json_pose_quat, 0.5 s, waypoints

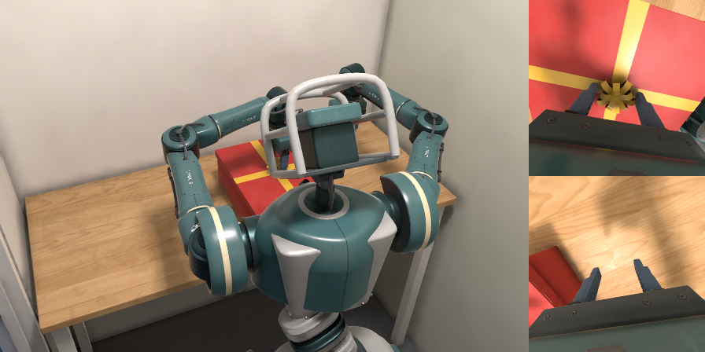R 578 -319 127, 1 1 -100, 0 -100 -1, 59. L 451 -51 149, 1 0 -100, -99 -11 -1, 66. Base. Camera -678 357 1033, 75 -25 -61, -30 -95 2
{"right": {"position": [0.578, -0.319, 0.127], "rotation": [0.005, -1.000, 0.002, -0.007], "gripper": 0.059}, "left": {"position": [0.451, -0.051, 0.149], "rotation": [0.001, -0.746, 0.666, -0.002], "gripper": 0.066}, "base": [0.000, 0.000, 0.000]}

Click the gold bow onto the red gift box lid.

{"right": {"position": [0.579, -0.319, 0.127]}, "left": {"position": [0.451, -0.051, 0.152], "rotation": [-0.001, -0.750, 0.661, -0.001], "gripper": 0.062}}
